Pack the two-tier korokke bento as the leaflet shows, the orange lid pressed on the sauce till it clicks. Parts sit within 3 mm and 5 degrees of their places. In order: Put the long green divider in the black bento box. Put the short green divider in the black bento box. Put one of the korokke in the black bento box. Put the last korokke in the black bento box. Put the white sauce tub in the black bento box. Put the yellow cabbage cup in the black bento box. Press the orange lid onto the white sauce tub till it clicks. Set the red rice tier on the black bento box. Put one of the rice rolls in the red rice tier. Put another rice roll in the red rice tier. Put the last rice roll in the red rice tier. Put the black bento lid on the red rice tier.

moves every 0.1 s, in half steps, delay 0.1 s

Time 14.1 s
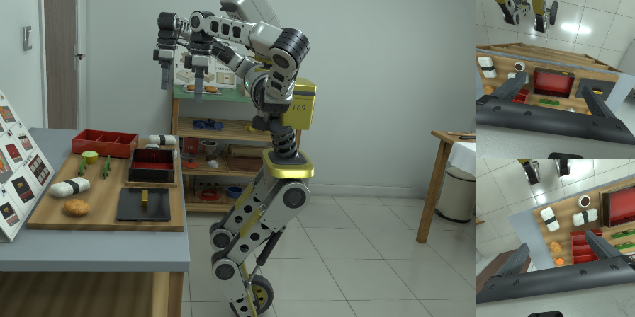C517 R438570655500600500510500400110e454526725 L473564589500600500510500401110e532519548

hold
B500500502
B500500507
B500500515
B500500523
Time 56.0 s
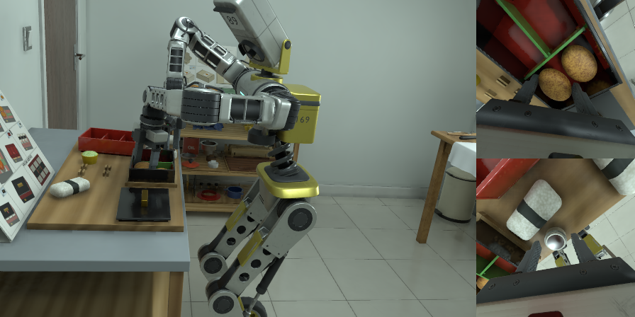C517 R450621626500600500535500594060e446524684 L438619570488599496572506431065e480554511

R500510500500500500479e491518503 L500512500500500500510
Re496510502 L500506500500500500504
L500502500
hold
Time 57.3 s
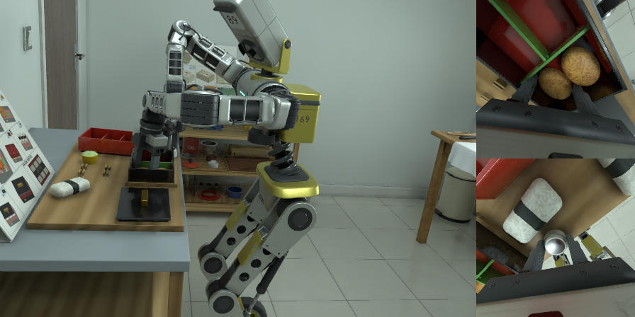C517 R450621626500600500535500594043e446526685 L438620570488599497572506431069e480554511

R499436497 L500444500
R499442490500496500500 L498452499500496500540
R498460477500488500500 L489470491503486499540
R497480465500484500500 L479488481503476499532
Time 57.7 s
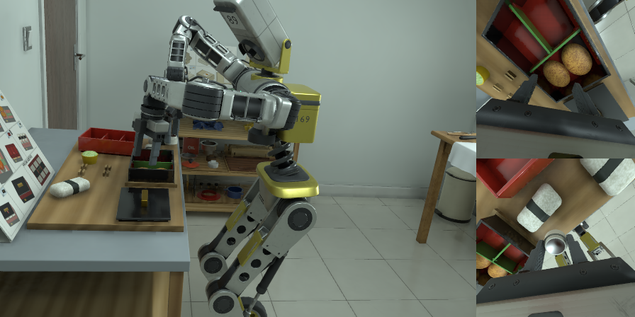C517 R450609625500600500534500594043e450521689 L438609570488599496572506431078e482549510

R498494456500480500500 L468498469504462498500
R497498450500476500500 L458500463507448497500
R496500447500476500500 L454502458508442498500
R498502448500476500500 L452500457506442499500
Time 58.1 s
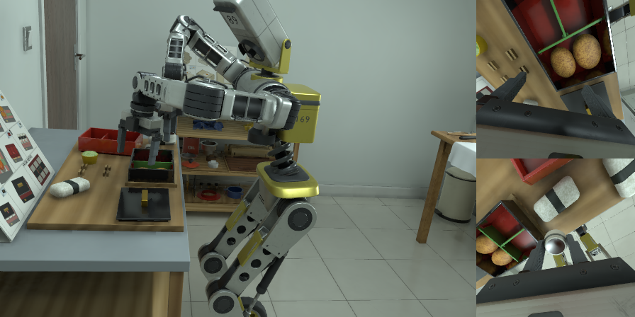C517 R449606616500600500519500598043e448522682 L431608564490599497589507454110e482549510

R498502448500474500500 L452500457506440499500e493498507
R497502450500476500500 L452500457506440499500e492498509
R496504452499478502500 L450500455504442498500e492502509
R498506456499478502500 L452500457504442498500e487504513
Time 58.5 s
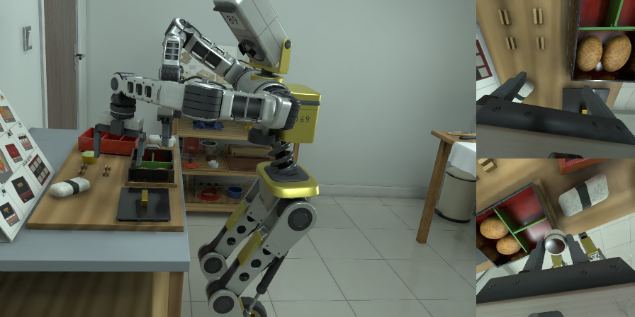C517 R449607603500600501499499600043e445525669 L420608553493600498600507504110e481550511

R498504463500482500500 L451502458504440498500e485504516
R498504470498486499500 L452506457504440498500
R499502480498490499500 L452506457502442497500
R499500487500494500500 L452506457502442497500
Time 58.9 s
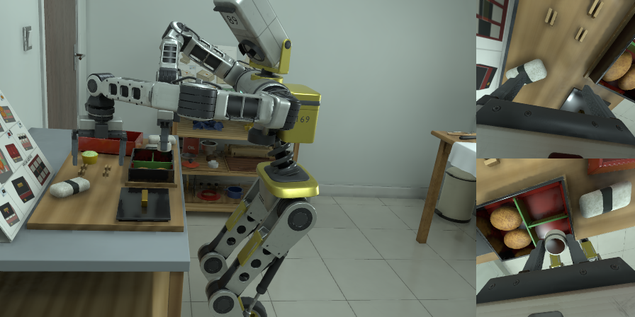C517 R448608596500600500487500599043e444527663 L410608545496600499590504543110e478551514

L454506460501444498500
L459506464501450498500
L470504473501462498500
L480502482500476500500
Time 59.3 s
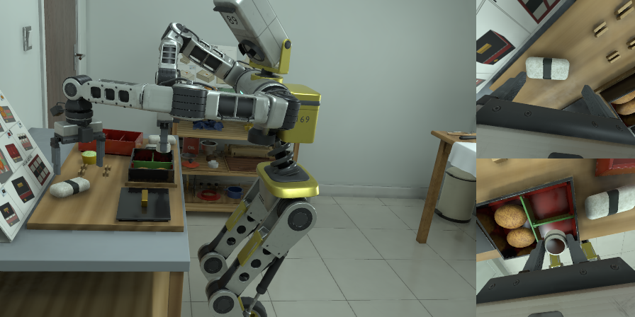C517 R448608594500600500484500599043e444527662 L401609536499600500565500576110e472553521

L489500491500488500500
L495500497
L498500499
hold
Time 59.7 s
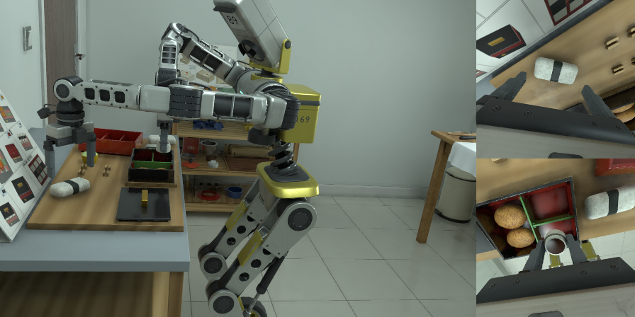C517 R448608594500600500484500599043e444527662 L398610533500600501555499583110e470554525

hold
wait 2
R500508500
R500518500
R502528501
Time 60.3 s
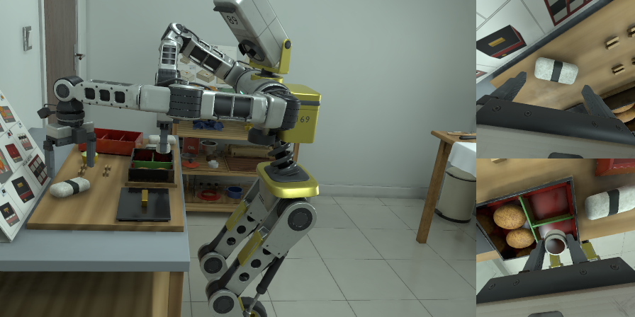C517 R448610595500600500484500599043e444528661 L398610533500600500556500583110e470554525

R500532500
R500536500
R500536500
R500532500
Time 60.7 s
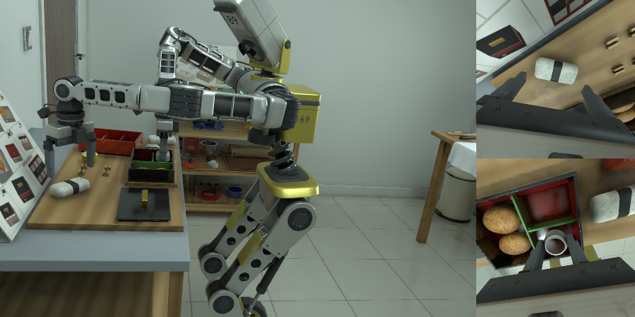C517 R448616595500600500484500599043e443531660 L398610533500600500556500583110e470554525

R500528500
R501520498
R500512500499500502510
R500506500
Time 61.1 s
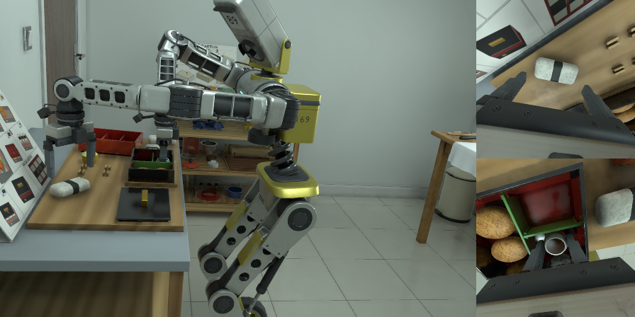C517 R448622594500600500484500599043e442534658 L398610533500600500556500583110e470554525

hold
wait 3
R500494500
R500484500
R500466500
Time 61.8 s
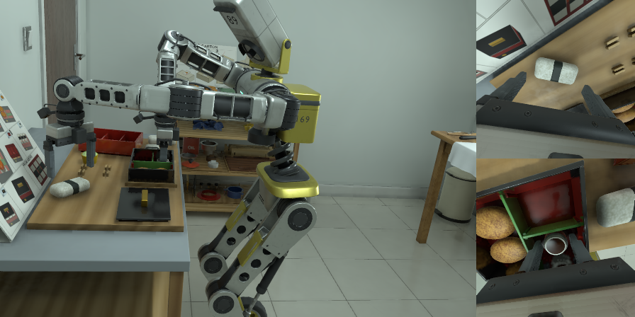C517 R448622594500600500484500599053e442534658 L398610533500600500556500583110e470554525

R500450500
R499448502
R494456501501500498513e511476509
R479474498
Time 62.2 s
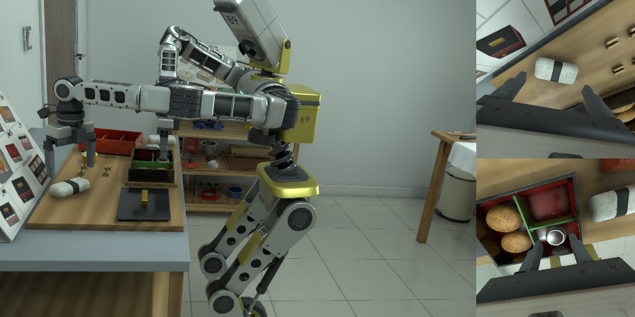C517 R448612595499600500484500599053e443530661 L398610533500600500556500583110e470554525

R462490499
R438500500
R418502501
R409502500
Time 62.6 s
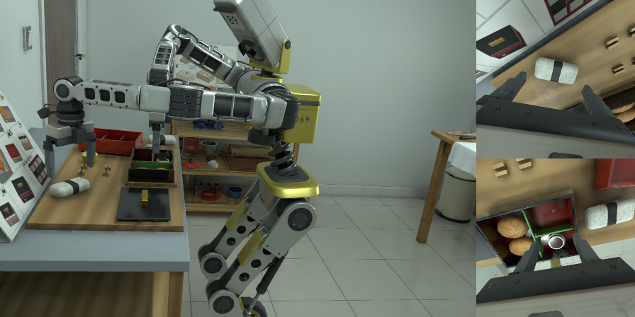C517 R438609594500600500484500599066e442531662 L398610533500600500556500583110e470554525

R406502501499498502500
R406502501
R408502502
R409502500
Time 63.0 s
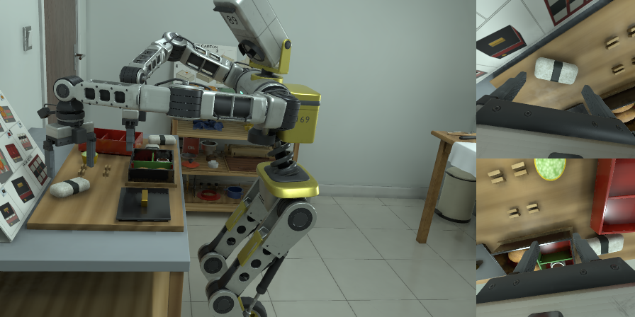C517 R417609594500600500484500599066e440538660 L398610533500600500556500583110e470554525

R407502499
R413502498
R422502499
R441500499
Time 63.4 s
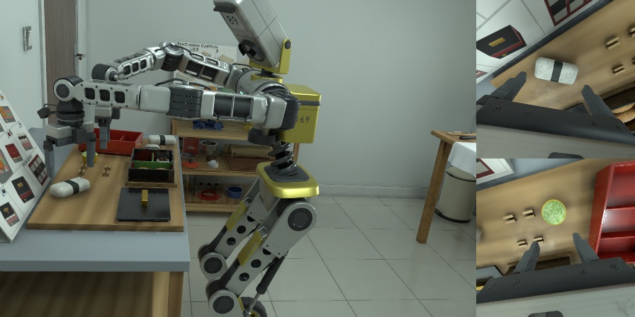C517 R400610594501600500484500599066e439544654 L398610533500600500556500583110e470554525

R461500498
R479500498
R491500499
hold
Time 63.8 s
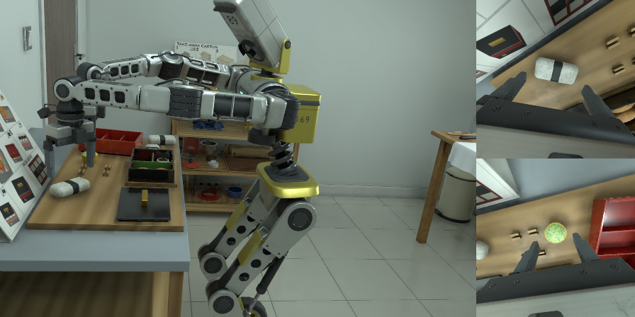C517 R391610594500600500484500599066e441550646 L398610533500600500556500583110e470554525

hold
hold
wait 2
R500510500
R500520500
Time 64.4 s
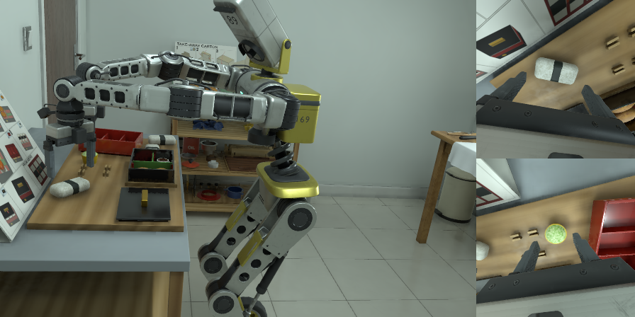C517 R390610594500600500484500599066e441550646 L398610533500600500556500583110e470554525

R500532500
R500536500
R500538500
R500534500
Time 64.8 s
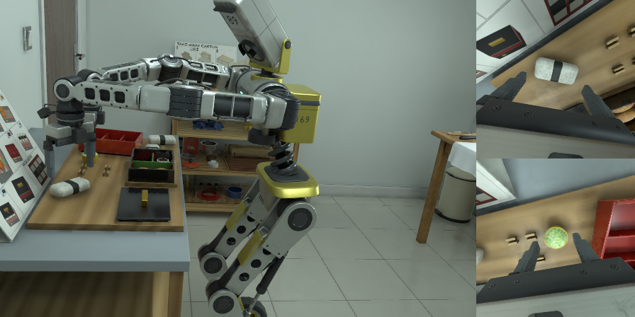C517 R390617594500600500484500599066e440554646 L398610533500600500556500583110e470554525

R500526500
R500516500500500500480
hold
hold
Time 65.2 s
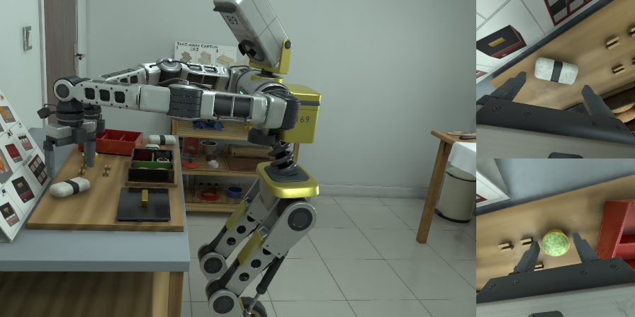C517 R390622594500600500484500599057e440556646 L398610533500600500556500583110e470554525

hold
hold
R500498500500500500494
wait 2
R500500500
R500498500
R500492500
R500474500
